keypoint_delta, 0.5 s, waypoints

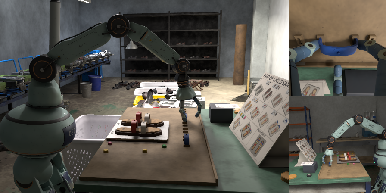R 214 398 1397, 18 98 -2, 58 -9 81, 70, tips 0 -46 146, 41 25 146, -31 18 145. Base. Camera 1299, 0 21 98, 100 1 0

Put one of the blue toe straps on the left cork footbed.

R499479500508498513491501489t500506499i493494499m500500500 B500500500
